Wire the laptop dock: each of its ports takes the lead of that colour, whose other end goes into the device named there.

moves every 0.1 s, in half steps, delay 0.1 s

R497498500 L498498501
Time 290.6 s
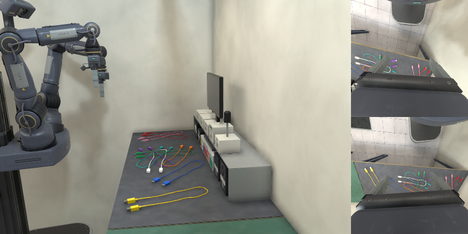C513 R408534572500600500475500597110e336485541 L394556647500600500476500597110e325483683

B503498499
B510491495
R500500500 L499500498 B520483490
B529474485
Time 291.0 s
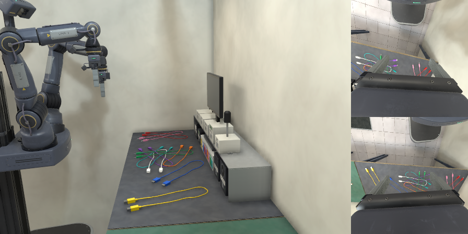C513 R410534570500600500476500597110e338485540 L396556646500600500477500597110e327483682

B537467481
B544461478
B547458477
B548456476
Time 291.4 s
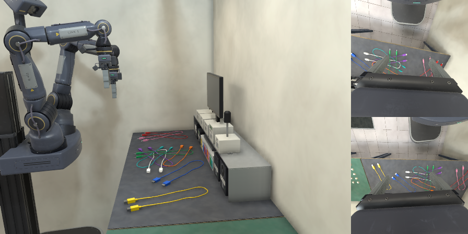C513 R427534553500600500482500598110e351485530 L417556630500600500482500598110e348483672

B548456476
L496498501 B546459476
B540464479
B534470483
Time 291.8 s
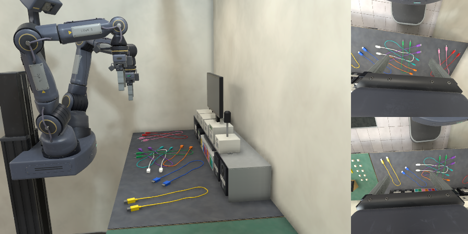C513 R446535532500600500489500599110e369485514 L442556609500600500489500599110e376483656

B526477487
B516486492
hold
hold
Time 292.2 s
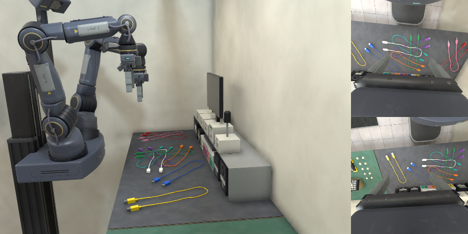C513 R455534521500600500492500600110e378485504 L453556599500600500492500600110e390483646

hold
hold
hold
hold
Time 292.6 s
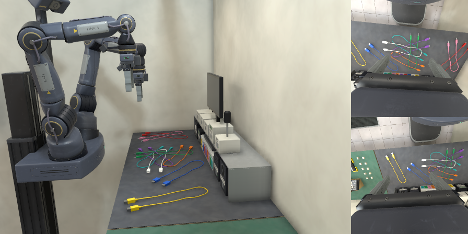C513 R454534522500600500492500600110e378485504 L452556599500600500492500600110e391483646

hold
hold
R498504501 L498504501
R498518501e502518499 L498518501e502518499
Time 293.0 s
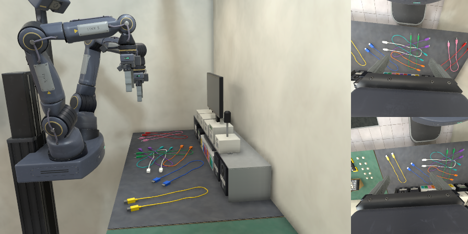C513 R454534522500600500492500600110e378485504 L452556599500600500492500600110e391483646

R498536501e502536499 L498536501e502536499
R498548501e500546500 L498548501e500546500
R497548500e498542501 L497548500e500544500
R496546501e498542501 L496548501e500542500
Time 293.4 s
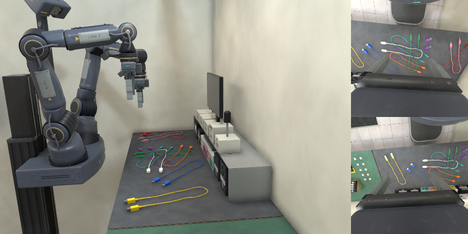C513 R454541522500600500492500600110e378490504 L453563599500600500492500600110e391489646

R497540502e500542500 L497542500e500542500
R498530501e503542500 L498530501e498542501
R498516501e503532500 L498514501e498530501
hold
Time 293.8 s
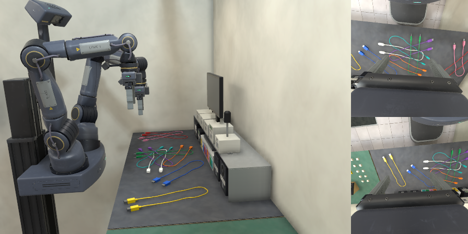C513 R454551522500600500492500600110e378499504 L453573599500600500492500600110e391498646

hold
hold
R497500500
R498500501500500500460 L500500503500500500460
R508504511500500490460 L505496518501500492460
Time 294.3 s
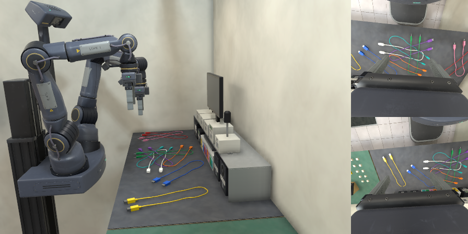C513 R454551522500600500492500600110e378501504 L452572599500600500492500600110e391499646

R521512527502500479460 L515490538501500480460
R532516539503500466500 L523484557501500467500
R541520544503500456500 L530480570503500456500
R542518546504500450500 L534478572505500448500
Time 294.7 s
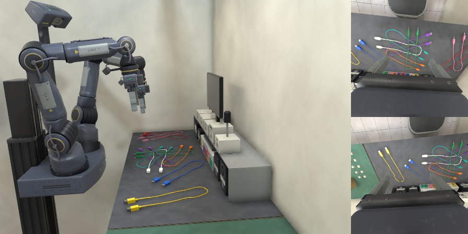C513 R459553527514599501492500600110e376501504 L456571606513599501492500600110e385499650

R541518544505500448460 L532476570505498445500
R544516545504500446460 L534474572505498445500
R543516543505500448460 L532474570505500448460
R540514543504500453462 L530476567503500456460
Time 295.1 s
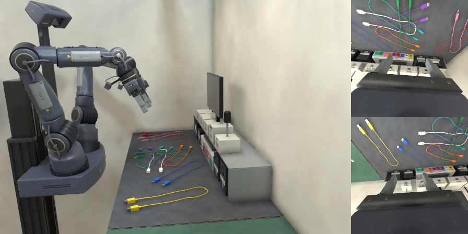C513 R468557536547588503492501600068e368502505 L463566621549587504492500600084e370501661

R531512537503500463500 L522478555503500466460
R525510532503500476500 L517484544502500479500
R517510524501498487500 L511488534502500489500
R509506513501498494500 L507494517
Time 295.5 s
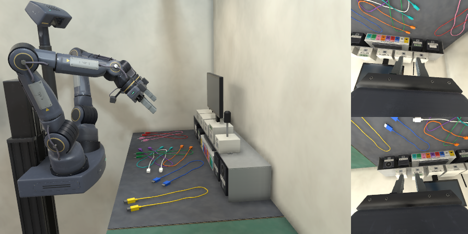C513 R475560544569572505493500600030e367501505 L468562633569572505492500600030e360503666

L502496506
R499498498
hold
hold
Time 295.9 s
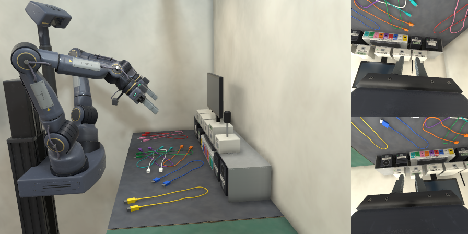C513 R476561545571571506492500600030e368501505 L469561635570571506492500600030e360504666

hold
hold
L497500500
R497498500
hold
L497498500
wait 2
R505510518500496500500
R516524540500490503500
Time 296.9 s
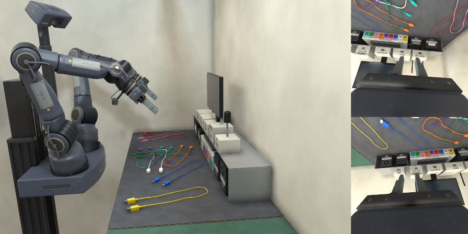C513 R476561545571571506492500600030e368501505 L469561635570571506492500600030e359504666

R528538561499480506500
R535544573499474506500
R534550583499468506500
R533550585499466506500
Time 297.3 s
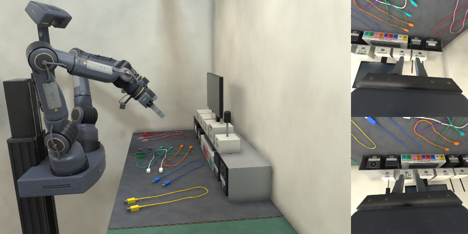C513 R482568556567573514480500598030e383501504 L469561635570571506492500600030e359504666

R533548582499464506500
R532548580497462507500
R532548580497460507500
R531548579496460505500
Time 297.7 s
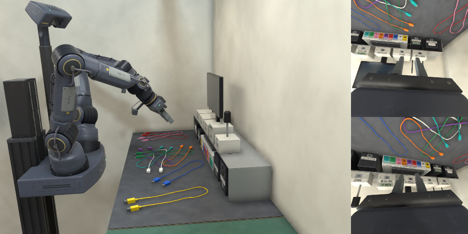C513 R489578574558576529455500589030e405505504 L469561635570571506492500600030e359504666

R530548577496460505500
R528546578495460506500
R529546575495462506500
R530548577493460505500
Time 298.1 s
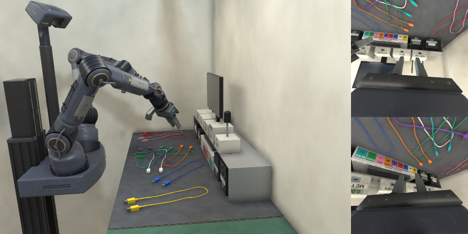C513 R497590592542581542429500570030e426515507 L469561635570571506492500600030e359504666

R530550577495460503500
R529548575495462503500
R529548572495464503500e575586550
R530550574494466502500e567588560
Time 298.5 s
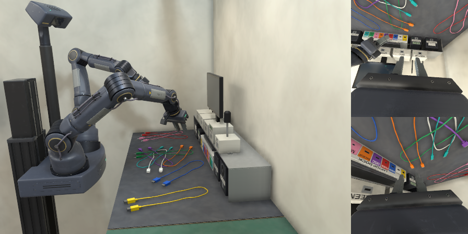C513 R503601609526584548412500548030e445531515 L469561635570571506492500600030e359504666

R532554573494468502500
R531556571496470501500
R527554562496476501500
R524550554497482500500
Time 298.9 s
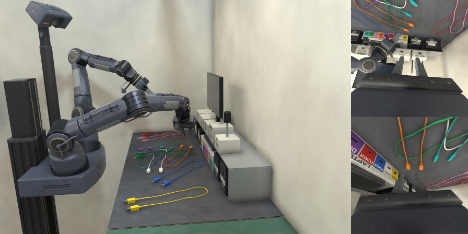C513 R509611622514586549404499529030e457549529 L469561635570571506492500600030e359504667

R517538537499492498500
R511532522
R504518509
hold
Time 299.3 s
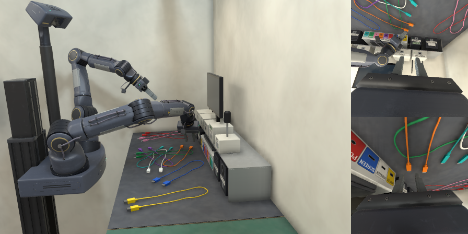C513 R513621631510587549402500521030e460559540 L469561635570571506492500600030e359504667

hold
hold
R499498498
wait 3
R497508500500502500500
R497520500500504500500
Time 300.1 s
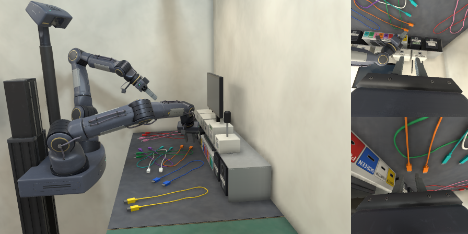C513 R514621631510587549402500521030e460559541 L469561635570571506492500600030e359504667

R497528500500506500500
R497528500500506500500
R497524500
R498520497
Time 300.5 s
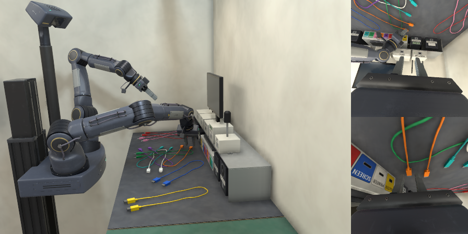C513 R513626631512587548403500524030e461561541 L469561635570571506492500600030e359504667

R498514497
R497510500
hold
hold
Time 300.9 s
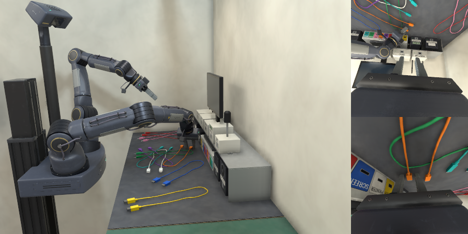C513 R513630631512587548403500525030e461562541 L469561635570571506492500600030e359504667

R499498498500500500470
hold
hold
hold
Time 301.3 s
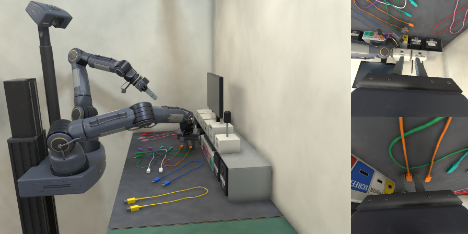C513 R513630631512587548403500525017e461562541 L469561635570571506492500600030e359504667

hold
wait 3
R496478488
R495460472502502499500
R498452442502514499500e491458443
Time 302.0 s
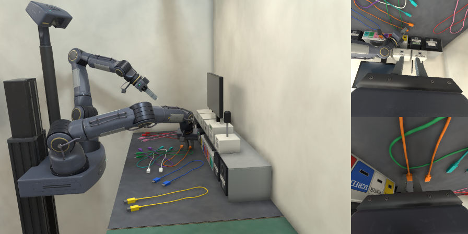C513 R513630631512587548403500525015e461561540 L469561635570571506492500600030e359504667

R503460417500524500500e485452427
R507466402500532500500e479446422
R509474398500536500500
R509482398502540499500
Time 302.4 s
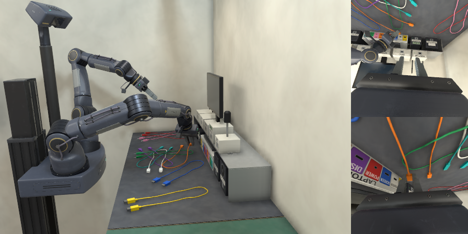C513 R514622618518586547407500536015e458551526 L469561635570571506492500600030e359504667

R512488399502540499500
R511490401500542500500
R513492400500544500500
R512494403502544499500
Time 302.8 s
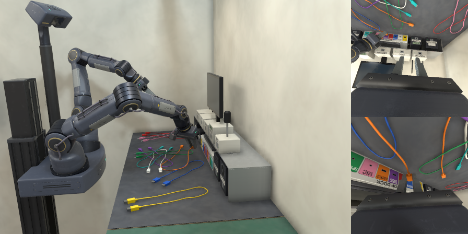C513 R516618594533586539424500565015e450539515 L469561635570571506492500600030e359504666

R512494399502544499500
R512496399502544499500e467464481
R512496399500544500500e470470485
R513500398500544500500e473474490
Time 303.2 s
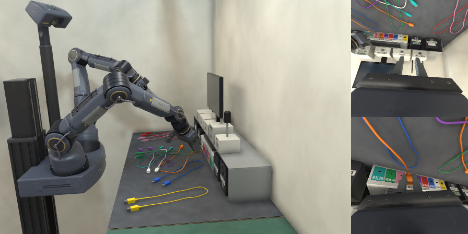C513 R519617574544585528448500585015e443530510 L469561635570571506492500600030e359504666

R512502399499542498500e475476493
R512504396500540497500e480482492
R512510399499536498500
R512516403499530498500
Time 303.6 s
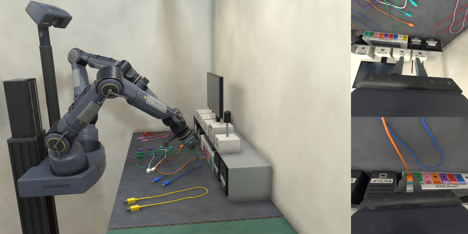C513 R522618552551585513475500597015e437525508 L469561635570571506492500600030e359504666

R512522420500524500500
R511528443500514500500
R509532467
R504522485
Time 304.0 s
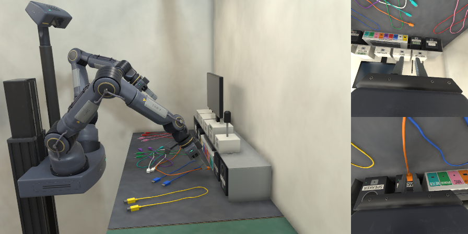C513 R525623535553585504493499600015e437525506 L469561635570571506492500600030e359504666

R502506496
R501498502
hold
R501498502
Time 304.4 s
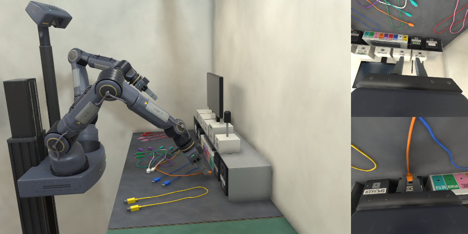C513 R526626533553585504493500600015e439527506 L469561635570571506492500600030e359504666

hold
hold
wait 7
R504500499
R512500499500500497500
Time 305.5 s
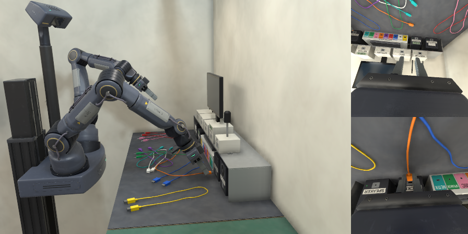C513 R526626534553585504493500600015e439527506 L469561635570571506492500600030e359504666

R514500500
R514498502
R513498501
R514498502
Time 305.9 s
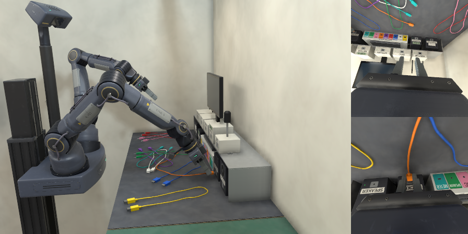C513 R529626534554584504493500600015e440529506 L469561635570571506492500600030e359504666

R516498501
R521498502
R526500502
R528500502
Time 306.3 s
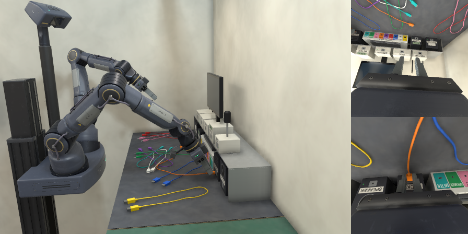C513 R531626534553585504493500600015e441531506 L469561635570571506492500600030e359504666

hold
hold
hold
R507500500
R497500500
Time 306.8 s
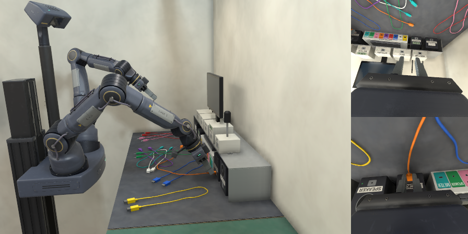C513 R532626534552585504493500600015e442532505 L469561635570571506492500600030e359504666

R494500499
hold
hold
R496498501500500500510
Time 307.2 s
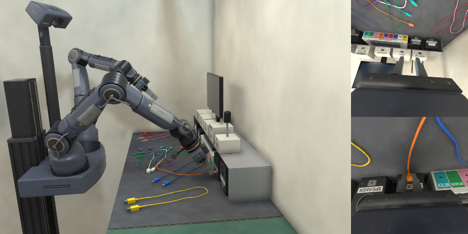C513 R532626534554584504493500600015e441530506 L470561635570571506492500600030e359504666

R496498501501500502509
hold
hold
R496494501
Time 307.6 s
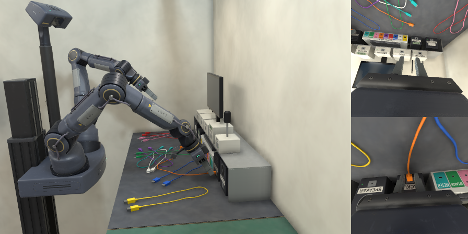C513 R531626534554584505493499600025e441530506 L469561635570571506492500600030e359504667

R486480505
R472464512499496498500
R455456527499480498500
R443460540500462500500
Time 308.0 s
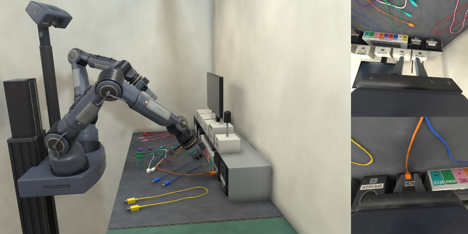C513 R527621536554584505491500600024e439527506 L469561635570571506492500600030e359504666

R440472547500450503500
R443480550500444503500
R449484549500442500500e483526438
R447488547500440500500e489534436
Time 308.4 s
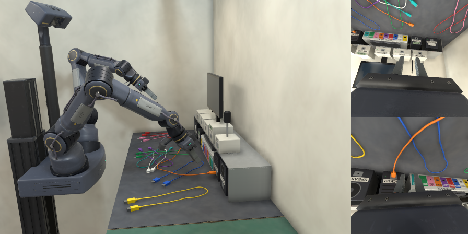C513 R517616544549585521461500592024e431525497 L469561635570571506492500600030e359504666

R449492546501442502500e496540446
R451492545501442502500e502542454
R452496543500442500500e508546463
R451496542500440500500
